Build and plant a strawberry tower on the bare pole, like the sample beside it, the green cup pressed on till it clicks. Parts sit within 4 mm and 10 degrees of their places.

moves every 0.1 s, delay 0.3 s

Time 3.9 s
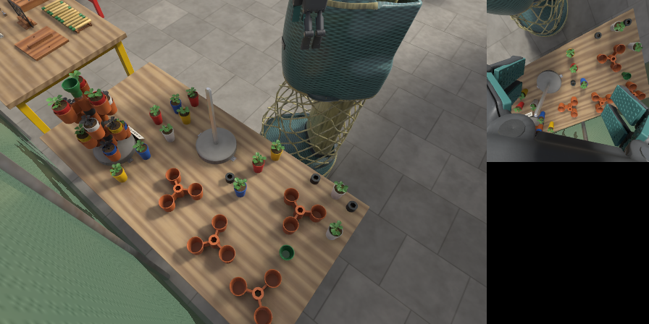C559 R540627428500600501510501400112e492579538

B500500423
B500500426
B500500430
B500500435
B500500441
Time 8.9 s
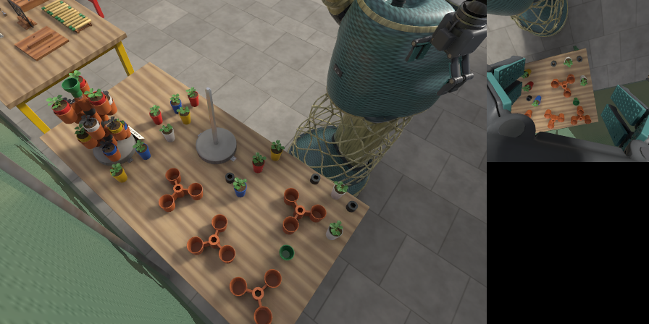C559 R620627385500600501536501407112e543579478

R499500500 B500500514
hold
R499499501
hold
R500500500
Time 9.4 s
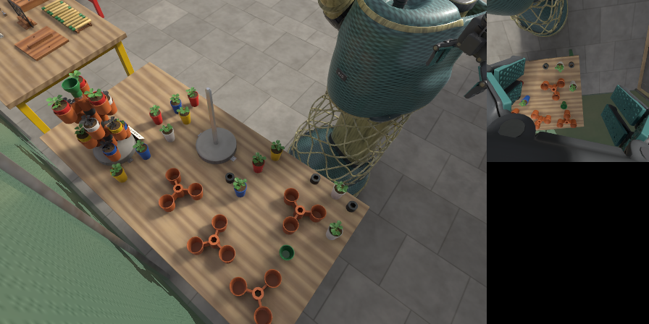C559 R632627383500600501546501411112e545579467

hold
hold
hold
hold
R499500500
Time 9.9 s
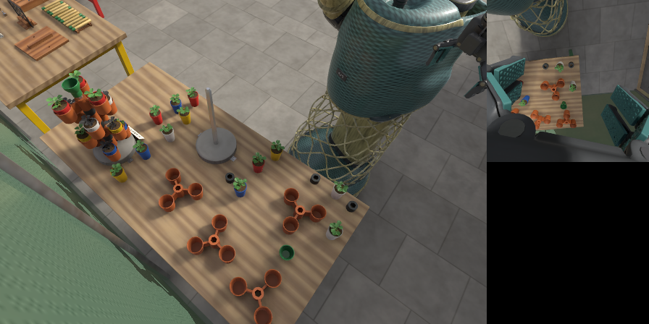C559 R631627383500600500546500411112e545579467

R495500498499503500500
R488500496499506499500
R479500495498510498500
R470501493497514497500e479505512
R463502491496518496500e474508514
R456503490496521496500e472509518
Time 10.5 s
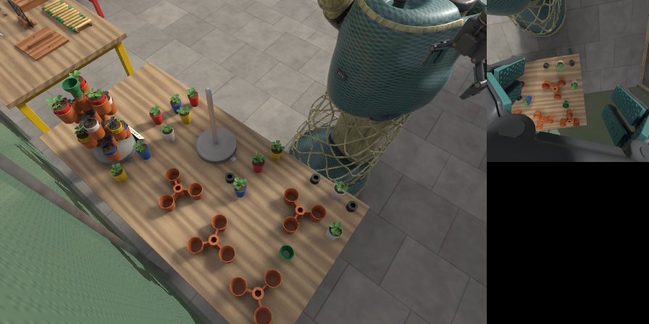C559 R628627382501600499540499409112e544579468

R449506490496523495500e470509522
R444508491496526494500e467511525
R439510492495528494500e465514527
R436513494496528494500e466515529
R435516497497529493500e467516531
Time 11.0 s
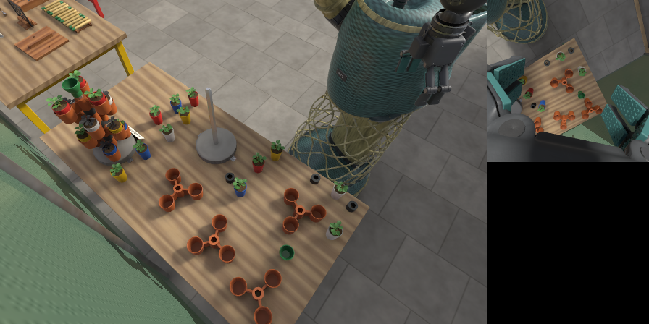C559 R604630377507599491502490400112e530583477

R436519499497529492500e467518532
R436521501497528492500e469519532
R439522504498527493500e472519531
R444523506499525493500e476519529
R451522507499523493500e479517527
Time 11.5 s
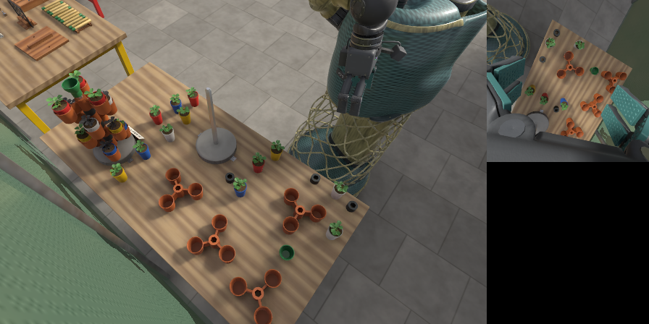C559 R568639374513597478447488416112e510592493

R457521507500520494500e482516524
R464519508500517495500e486513520
R472516506500513496500e490511517
R480511505500509497500e493508512
R488506503500505499500e496504507
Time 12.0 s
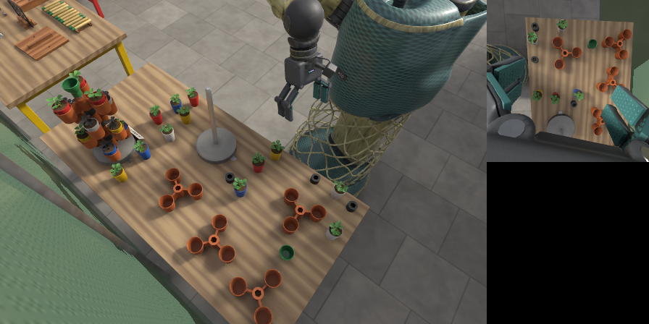C559 R540651378515595471415497447112e497602509

R496502501500502500500
hold
hold
hold
R502511498500500500472
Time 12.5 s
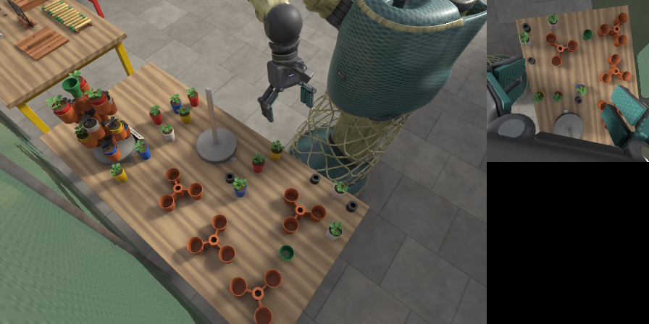C559 R532655380515594469409500458112e493606514

R505523496
R507535495
R507543494
R509548493
R509548493
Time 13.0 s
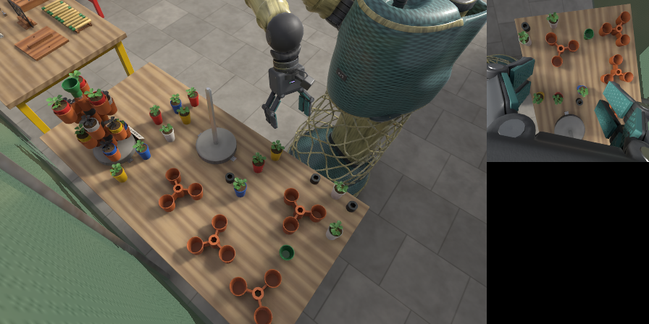C559 R533662379514594469409500458085e493608513

R509549493
R509549493
R510549494
R509548493
R509549493
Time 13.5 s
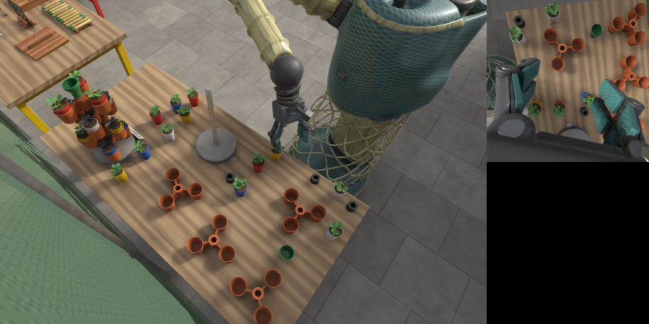C559 R538689375515594469409500458084e490616506

R509549494
R509549494
R509548493
R509548493499501500500
R509548493
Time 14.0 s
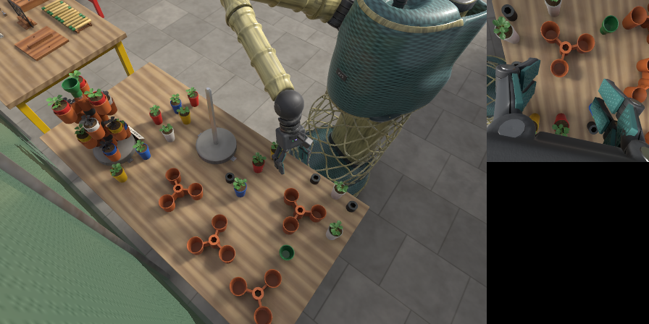C559 R543717372515594469409500458084e488626496

R508547494
R508544495
R507535496
R505524497
R502512498
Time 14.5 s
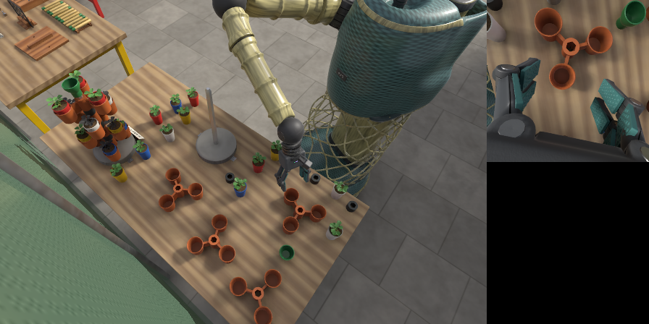C559 R548743368515594469409500458084e488637484

hold
R500499500
hold
hold
hold
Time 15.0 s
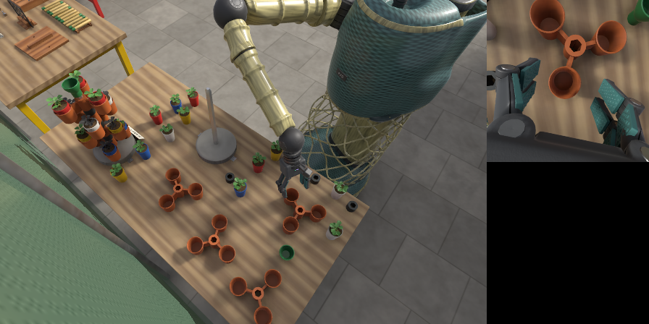C559 R550753367515594468409500459084e489643478

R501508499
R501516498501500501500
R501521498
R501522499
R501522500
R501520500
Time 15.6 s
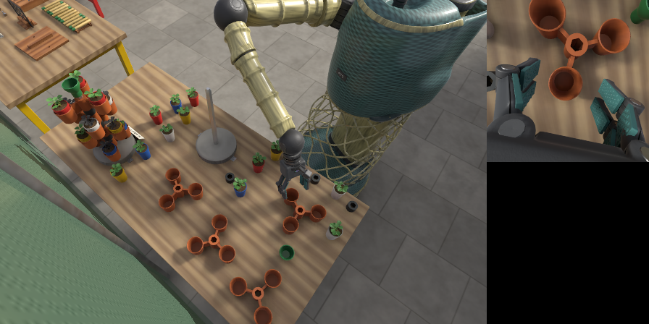C559 R550756366514594469409500458084e489645477

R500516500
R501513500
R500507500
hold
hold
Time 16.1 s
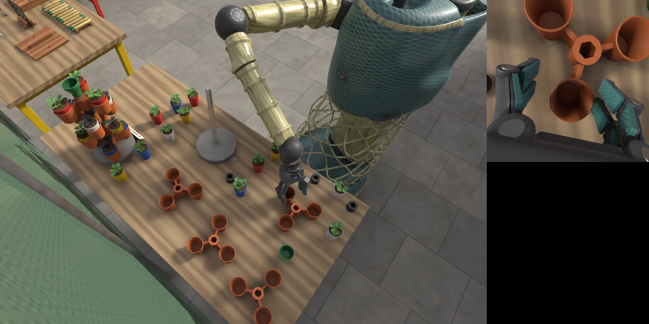C559 R550767366514594469409500458084e490651473

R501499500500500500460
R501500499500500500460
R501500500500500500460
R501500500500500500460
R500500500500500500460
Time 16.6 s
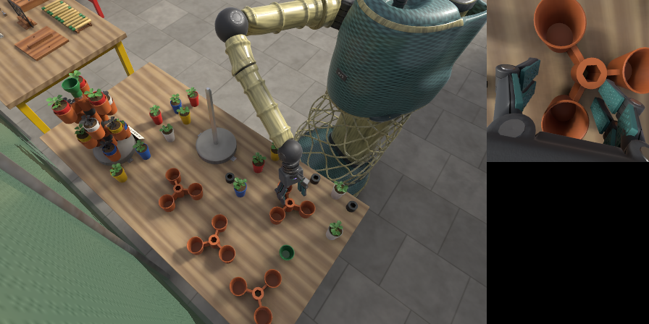C559 R550769366514594469409500459084e490652473

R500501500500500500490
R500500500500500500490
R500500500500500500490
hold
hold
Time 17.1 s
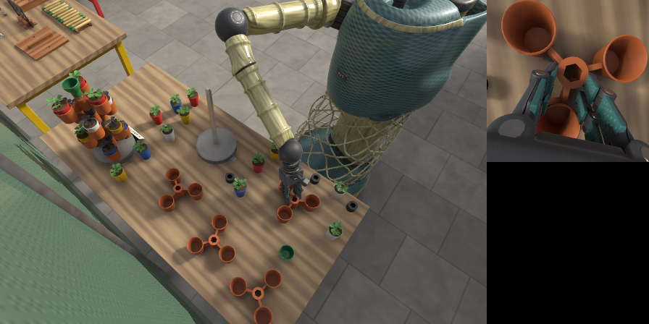C559 R550769366513594469409500459037e490652473

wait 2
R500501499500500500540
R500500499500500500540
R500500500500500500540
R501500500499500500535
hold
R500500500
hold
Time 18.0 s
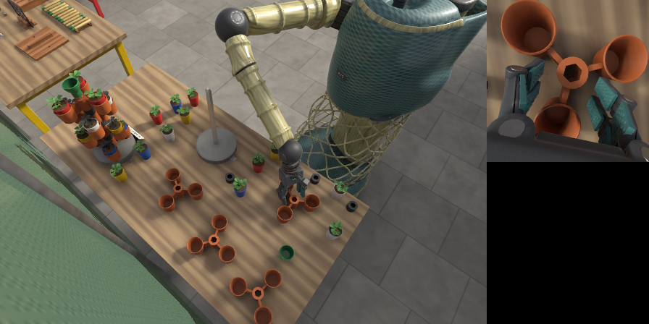C559 R550769366513594469409500459078e490652472

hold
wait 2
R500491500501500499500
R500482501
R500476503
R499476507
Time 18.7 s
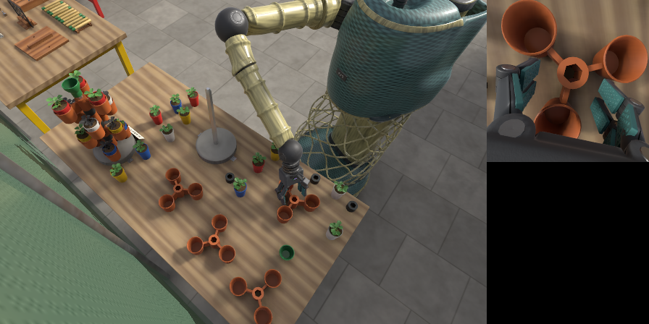C559 R550769366514594469409500459084e490652473

R494479516
R490484524
R489491523
R491497517
R496500509
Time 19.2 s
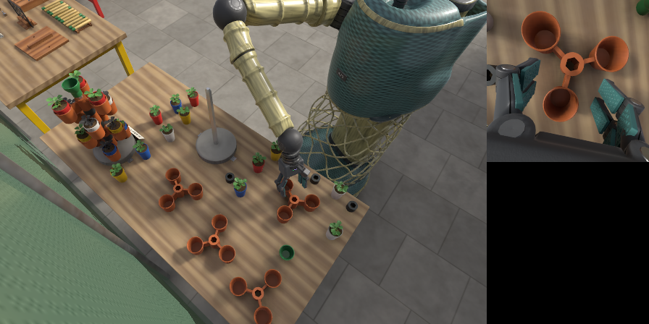C559 R548757371514594469409500459084e488645479

hold
hold
hold
R501510500499500500500
R501521500
R501525500
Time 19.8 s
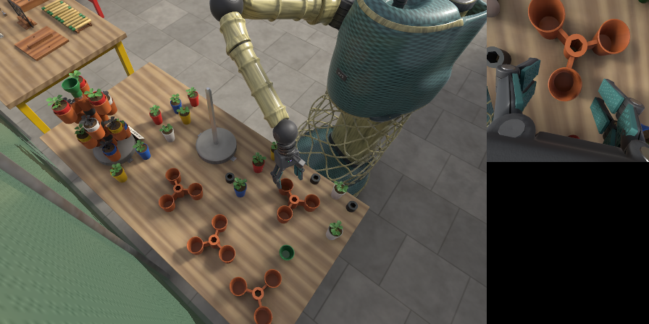C559 R545755377514594469409501459084e485642487

R500524499
R500520500
R500515500
R500508500
hold
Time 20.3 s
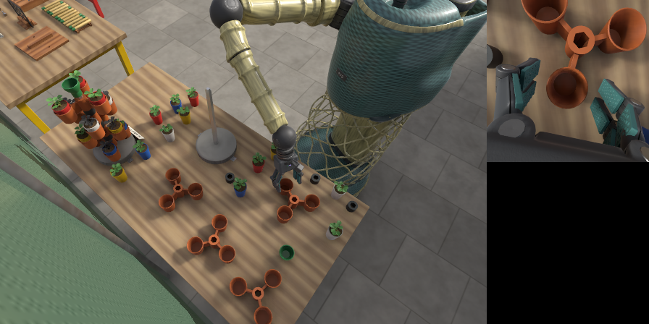C559 R546765377514594469409500459084e485648484

hold
R501499500500500500460
R500499500500500500460
R500500500500500500460
R500500500500500500460
